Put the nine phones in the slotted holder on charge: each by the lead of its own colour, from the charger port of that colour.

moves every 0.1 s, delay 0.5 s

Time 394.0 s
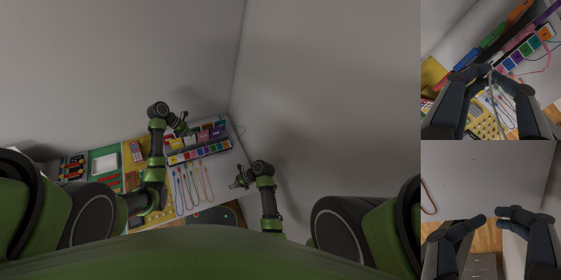C562 R540717296500600500595500530013t500484630i512514630m488515631e554649216 L467683360512597523588501452000t500505643i512493646m488503642e445650272 E503562

L500508498
L500506499
L500506499
L499507500
L498510500
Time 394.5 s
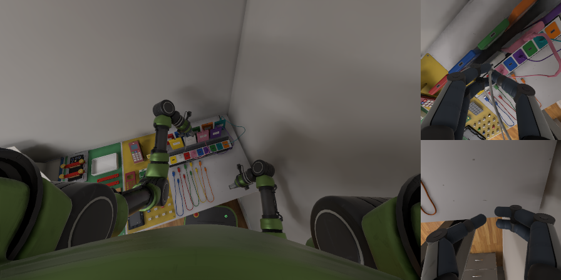C562 R540717296500600500595500530013t500484630i512514630m488515631e554649216 L468688362506598517588503452000t500505643i512493646m488503642e445649276 E503562

L497513499
L497515498
L497516498
L497514499
L497514499t500469477i500529484
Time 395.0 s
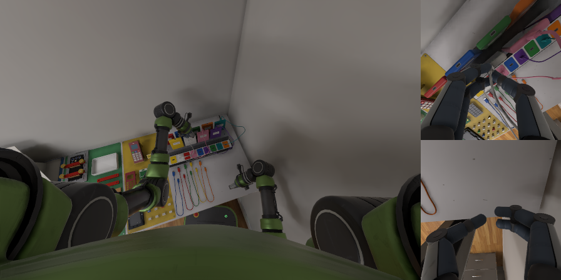C562 R540717296500600500595500530013t500484630i512514630m488515631e554649216 L468691362506598517588503452000t500505643i512493646m488503642e446649276 E503562

hold
L496513499498500501500
L496512498
hold
hold
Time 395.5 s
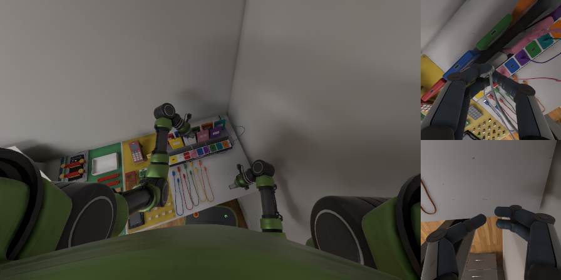C562 R540717297500600500595500530013t500484630i512514630m488515631e553649217 L467693363507598518588503452000t500504643i512493645m488503642e445649277 E503562

hold
L496506498
L497501498
L498498499
L498495499
L499495499t500472480i500531481
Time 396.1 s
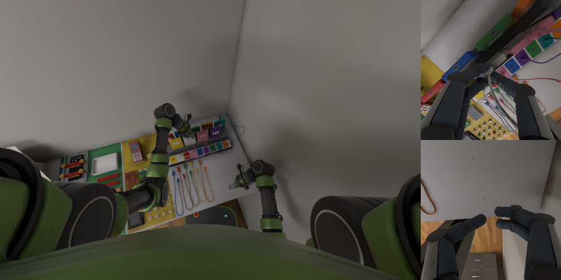C562 R540717297500600500595500530013t500484630i512514630m488515631e553649217 L467693363507598518587503452000t500503641i512491647m488503641e445649277 E503562

L499495499
L500495498
hold
hold
hold
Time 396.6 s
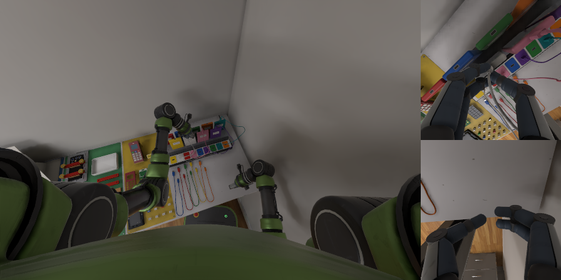C562 R540717296500600500595500530013t500484630i512514630m488515631e554649216 L467692362506598517588503452000t500502641i512491647m488503641e445649276 E503562

hold
R500500499
L500499499
R497501501 L500500499
R491502504501500500500 L500502499
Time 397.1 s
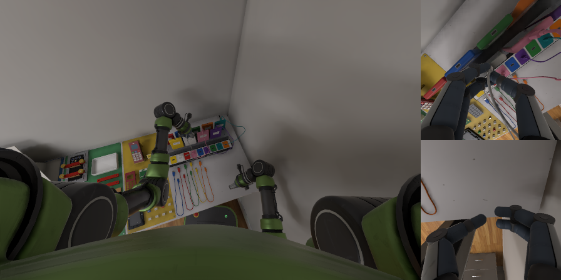C562 R540717296500600500595500530013t500484630i512514630m488515631e554649216 L468691362506598517588503452000t500502641i512491647m488503641e446649276 E503562

R480504510 L499503499t500485491i500517492m500509495
R466507518502499500500 L498502500t500501500i500501500m500501500
R454509524503498501500 Lt500501500i500499500m500499500
R446511528503497501500 Lt500502500i500497500m500498500
R442511531504497502500 L499498500t500502499i500496499m500497499
R440512532504497502500 L499496499t500505501i500494499m500491501
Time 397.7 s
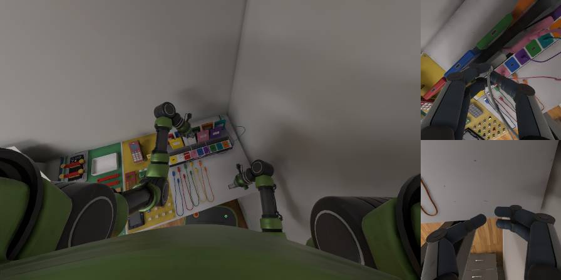C562 R538718297500600500595500530013t500484630i512514630m488515631e555649217 L468692362506598516588503452000t500503641i512491647m488503641e446649276 E503562

R439512532504497502500 L499493499t500510502i500492499m500486503
R439512532504497502500 L499489499t500513503i500492499m500482504
R440512532 L500480498503500500500t500511502i500495500m500486503
R443512531503498501500 L500468497509499501500t500507502i500498500m500491502
R448512528503498501500 L500456496515499504500t500508501i500495500m500490501
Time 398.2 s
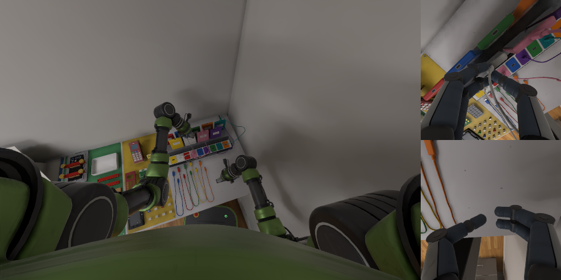C562 R519722308500600504594499533013t500484630i512514630m488515631e559652230 L467692362506598516588503452000t500507642i512487647m488500641e445649276 E503562

R455512524 L500445494520500507500m500493501
R464511519 L501440492524501509500t500505500
R474509514 L502439488527501510500
R484506509 L505448476528500509500t500496500i500503500m500502500
R491503505 L509462459528500509500t500483495i500513497m500512497
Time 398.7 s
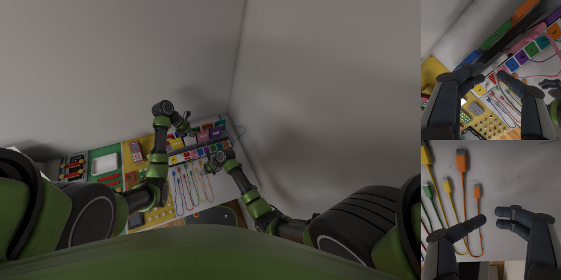C562 R497727321499600508593499536013t500484630i512514630m488515631e553653247 L467683362505597523588507453024t500521645i512479646m488481646e446650273 E503562

L514477439527500509500t500496499i500503499m500503499
L518490423526500508500t500484494i500514496m500514496
L520500415524501508500t500507503i500496502m500496502
L520509415521503507500
L519520421515506506500
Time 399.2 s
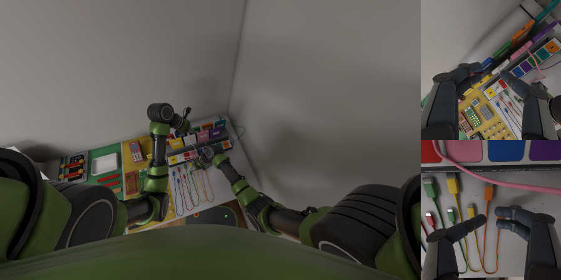C562 R486731327498600509593499537013t500484630i512514630m488515631e547651257 L468663357494584555585532459025t500521645i512479646m488479646e446652259 E503562

L518532429509509506500
L518542436503511505500
L519549439499513505500
L519553441498514505500
L519553442497514505500
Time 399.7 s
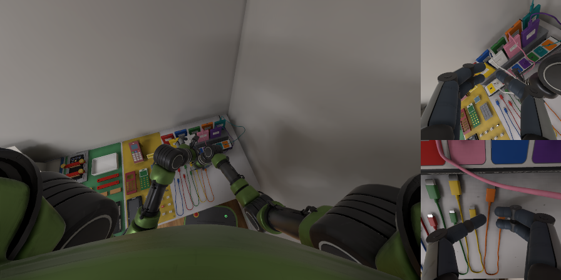C562 R486731328498600509593499537013t500484630i512514630m488515631e546651258 L475663328488563577580552471023t500520645i512480647m488480646e427646220 E503562

R501499499 L517551451497512504500
L514546465497510503500
L510537482498507502500
L507527495
L504516502
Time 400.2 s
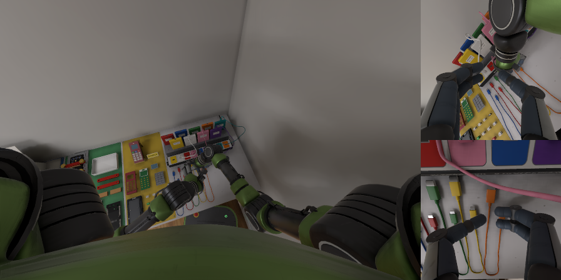C562 R486731328498600509593499537013t500484630i512514630m488515631e547651258 L482681304495561579571558460026t500522646i512479647m488479647e399636221 E503562

hold
hold
L501501500
hold
hold
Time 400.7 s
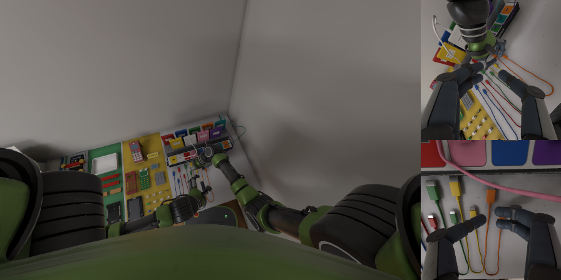C562 R486731327498600509593499537013t500484630i512514630m488515631e547651258 L486694297501562578565559452026t500522646i512479647m488479647e395636230 E503562

hold
hold
hold
L502500499
hold
hold
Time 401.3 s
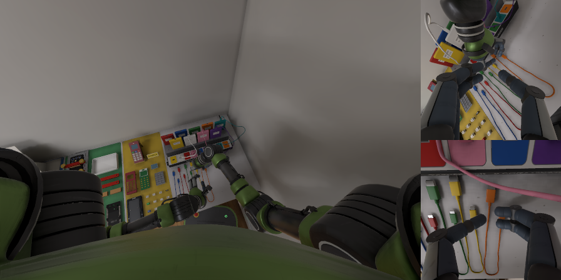C562 R486731328498600509593499537013t500484630i512514630m488515631e547651258 L486695297501563578565559452026t500522646i512479647m488479647e396636229 E503562

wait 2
R499500502498502500500 L499499499501502501500
R498501506496505500500 L498500499502504502500
R495502513494508499500 L495500499503508503500
R494503518493509499500 L493501499504510504500
R493503521494508499500 L493501498505510504500
R495504521 L494500498504509504500
R496506517
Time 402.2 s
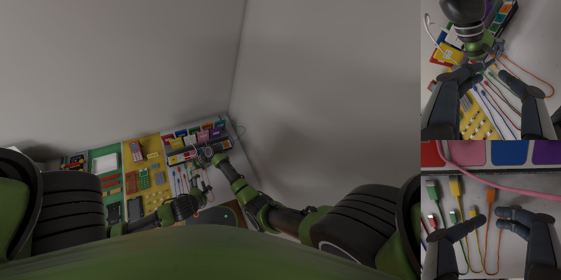C562 R486731328498600508593499536013t500484630i512514630m488515631e546651259 L486695297501562578565559452026t500522646i512479647m488479647e396636229 E503562

R498507512
R499506507 L500500499
R501505503
R501503501500500500500
hold
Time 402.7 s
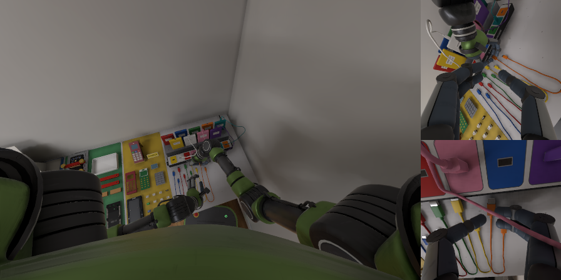C562 R484732335499600501596500527013t500484630i512514630m488515631e541648269 L484696297508559581556564448026t500522646i512479647m488479647e393633226 E503562

hold
Rt500505500i500496500m500496500
Ri500495500m500495500
Rt500505500i500495500m500495500
Rt500502499i500499499m500499499
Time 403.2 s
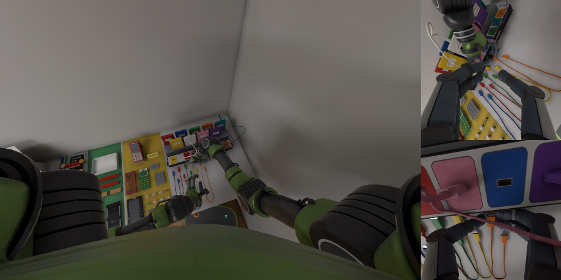C562 R483735337499600500596501527013t500484630i512514630m488515631e540647272 L483696297509558581554565447026t500522646i512479647m488479647e393633225 E503562

Rt500504497i500497498m500497498
Rt500505497i500496498m500496498
hold
R500498499
R501496498
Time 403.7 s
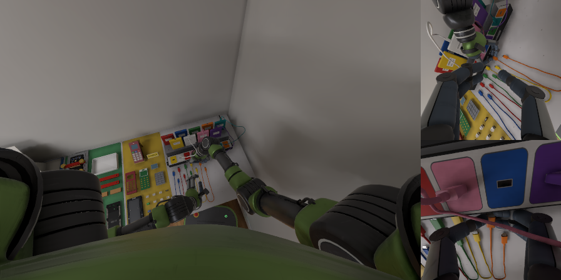C562 R483735338499600500596500527008t500487631i512512631m488512631e540647272 L483696297509558581554565447026t500522646i512479647m488479647e393633225 E503562

R501491497
R502485496
R502477493499501500500
R503472489497502500500
R503471484492503501500
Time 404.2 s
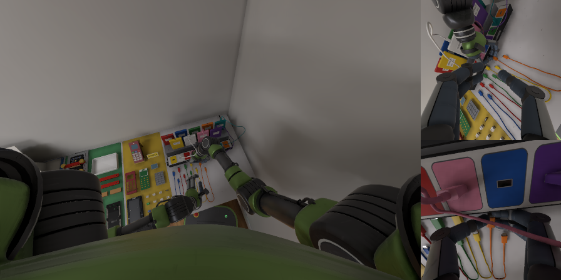C562 R483734338499600500596500527004t500490629i512509630m488512631e540647272 L483696297509558581554565447026t500522646i512479647m488479647e393633225 E503562

R503472480488505501500
R503475478483506502500
R502478477479508502500
R502479477477508502500
R501480477476509502500
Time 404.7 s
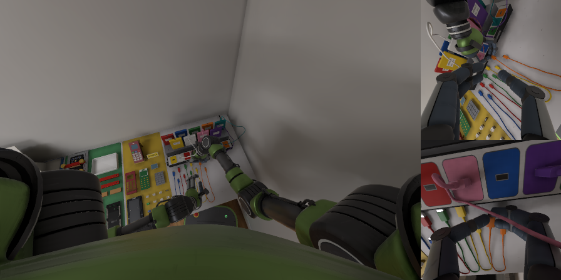C562 R484728335499600499597501526004t500490629i512508630m488512631e542649267 L483696297509558581554565447026t500522646i512479647m488479647e393633225 E503562

R502480476476509502500
R502480475476509502500
R502480475476509502500
R502480475476509502500
R501481476477509502500
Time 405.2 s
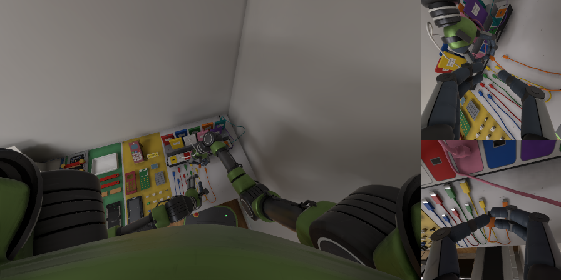C562 R484718327496597475598508516003t500490629i512508630m488512631e543649268 L483696297509558581554565447026t500522646i512479647m488479647e393633225 E503562

R501482477478508502500
R501486481482507501500
R501489486486505501500
R501493491
hold
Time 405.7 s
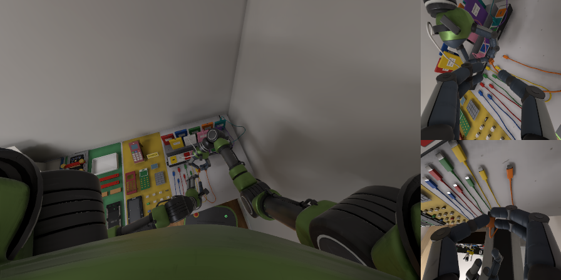C562 R484711317488584447599514500003t500490629i512508630m488512631e544648269 L483696297509558581554565447026t500522646i512479647m488479647e393633225 E503562

hold
hold
hold
hold
hold
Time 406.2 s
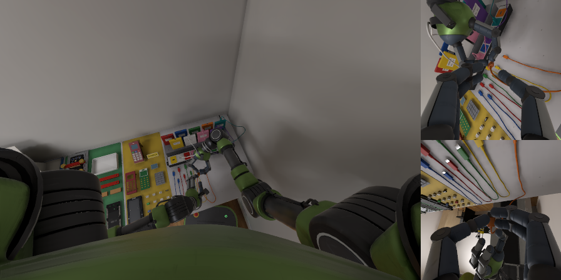C562 R484706311482572432598514489003t500490629i512508630m488512631e544649269 L483696297509558581554565447026t500522646i512479647m488479647e393633225 E503562

R502500498
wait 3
L500503501503500499500
L499507505505500498500
L498512510507499497500
L498516513508498496500
L499516514507498497500
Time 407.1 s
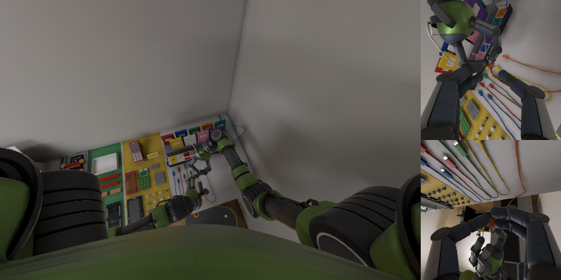C562 R484706310482571432598514489003t500490629i512508630m488512631e545649269 L483696297509558581554565447026t500522646i512479647m488479647e393633225 E503562

L499514513505499498500
L500510510
L500507507
hold
hold
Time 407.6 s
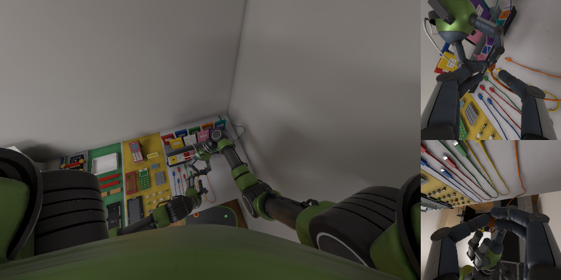C562 R484706310482571432598514489003t500490629i512508630m488512631e545649269 L483700301510551585558567453026t500522646i512479647m488479647e395634223 E503562

hold
Lt500495500i500505500m500505500
hold
Lt500495500i500506500m500505500
Lt500494500i500506500m500506500
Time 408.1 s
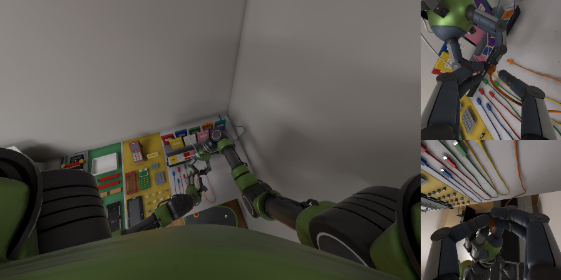C562 R484706310482571432598514489003t500490629i512508630m488512631e545649269 L482703304510549586558567455026t500522646i512479647m488479647e398635220 E503562

Lt500495500i500506500m500505500
Lt500495500i500506500m500506500
Lt500494500i500506500m500506500
Lt500495500i500506500m500506500
Lt500497500i500506500m500506500
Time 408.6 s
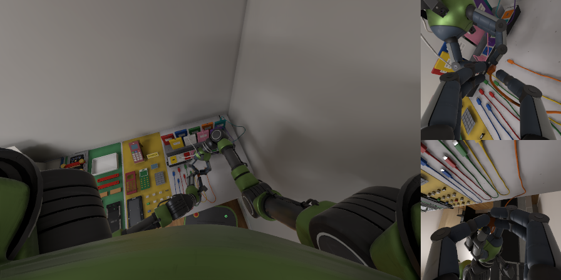C562 R484706310482571432598514489003t500490629i512508630m488512631e545649269 L482703304510549586558567455015t500516646i512485647m488484647e399635220 E503562

Lt500500499i500501499m500506499
Lm500506499
L501500500m500506499
Lt500484493i500514494m500509495
Lt500471484i500525488m500518489
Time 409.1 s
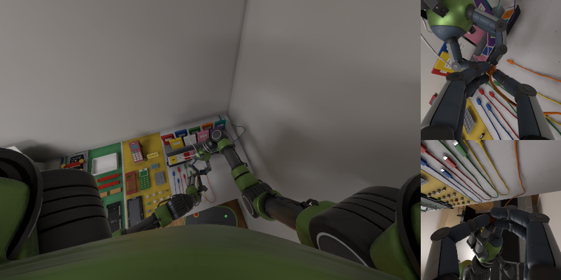C562 R484706310482571432598514489003t500490629i512508630m488512631e545649269 L482703304510549586558567455002t500510646i512491648m488493647e399635220 E503562

Rm500497499 Lt500463474i500533481m500525483
Rt500501500m500499500 Lm500522485
Rt500499500i500501500m500501500
R501500499t500498500i500503500m500503500 Lt500468476
Rt500496500i500504500m500504500
